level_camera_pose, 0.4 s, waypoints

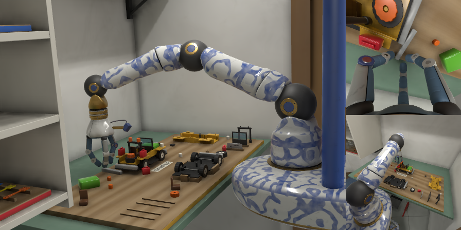R -253 419 1381, 0 100 0, -58 0 -81, 23, tips 0 -30 147, 12 7 147, -12 7 146. Base. Camera 471, -1 20 98, 100 6 0
R437605595500600500442500419023t500500500i500500500m500500500 B500500500

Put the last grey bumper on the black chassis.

R436611595500600500442500419023
